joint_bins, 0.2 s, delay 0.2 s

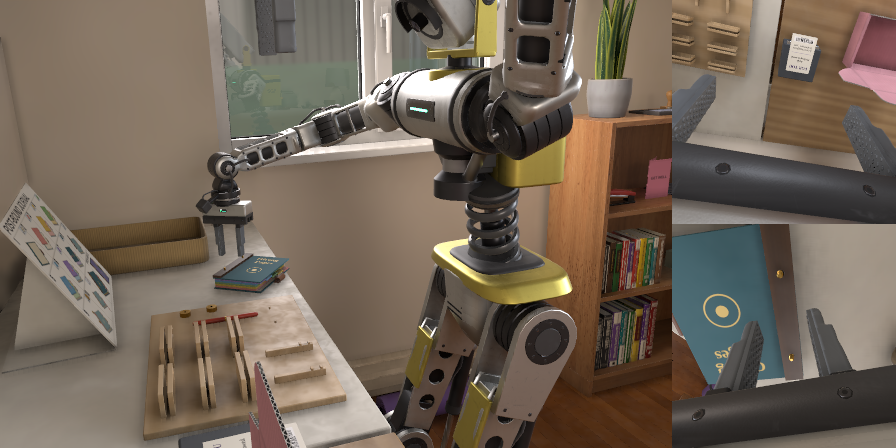R joints 46 70 -60 87 -103 78 -47, 419 -442 72, 0 0 -100, 88 -47 0, 39. L joints -22 141 50 83 -44 107 -148, 390 266 527, 0 0 -100, 0 100 0, 110. Torso joints 448. Base. Camera 494 909 504, -24 -93 -27, -97 26 -4

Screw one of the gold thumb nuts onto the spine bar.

137 110 121 129 120 135 72 90 128 128 128 128 128 128 128 255 128 128 128 128
